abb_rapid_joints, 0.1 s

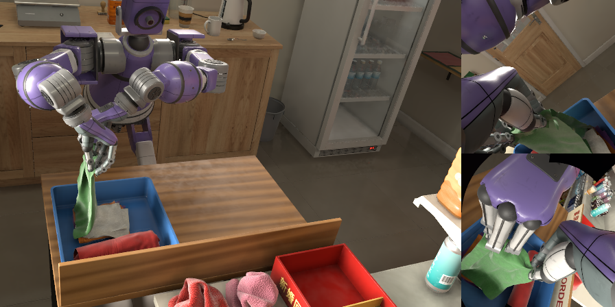R joints 130 34 -73 49 107 -95 -73, 636 -228 237, 14 -14 -98, 1 99 -14, 0, tips 15 36 126, 22 51 126, 4 51 127, -13 47 121. L joints 133 -1 -86 63 113 -51 -32, 550 -225 236, 16 -19 -97, 1 98 -19, 0, tips 13 -36 125, 20 -49 125, 4 -50 126, -12 -47 122. Torso joints 340. Base. Camera 1634 -404 927, -75 41 -52, 39 91 16
T_ROB_R: MoveAbsJ [130.3,33.8,-73.0,48.7,107.1,-94.8,-72.7], vmax, fine, tool0;
T_ROB_R: g_MoveTo 0.0;
T_ROB_R: Set_thumb [15.1,35.9,126.0];
T_ROB_R: Set_index [21.6,50.7,125.7];
T_ROB_R: Set_middle [4.2,51.2,126.8];
T_ROB_R: Set_ring [-12.7,47.1,121.4];
T_ROB_L: MoveAbsJ [132.8,-0.6,-85.8,63.3,112.7,-51.5,-32.2], vmax, fine, tool0;
T_ROB_L: g_MoveTo 0.0;
T_ROB_L: Set_thumb [13.0,-35.6,125.3];
T_ROB_L: Set_index [20.0,-49.1,125.1];
T_ROB_L: Set_middle [3.5,-50.5,126.0];
T_ROB_L: Set_ring [-12.3,-47.0,121.6];
Set_torso [340.2];
Set_base [0.0,0.0,0.0];

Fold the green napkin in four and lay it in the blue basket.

T_ROB_R: MoveAbsJ [128.9,32.8,-72.7,48.0,107.2,-93.9,-72.4], vmax, fine, tool0;
T_ROB_R: Set_thumb [16.8,58.2,118.2];
T_ROB_R: Set_index [20.2,41.6,122.1];
T_ROB_R: Set_middle [4.6,43.7,123.0];
T_ROB_R: Set_ring [-12.7,47.5,121.7];
T_ROB_L: MoveAbsJ [131.7,0.0,-85.8,62.9,112.9,-52.9,-33.5], vmax, fine, tool0;
T_ROB_L: Set_thumb [16.7,-54.6,119.3];
T_ROB_L: Set_index [19.5,-38.4,121.4];
T_ROB_L: Set_middle [4.2,-45.2,123.5];
T_ROB_L: Set_ring [-12.3,-47.1,121.5];
Set_base [0.0,0.1,0.0];
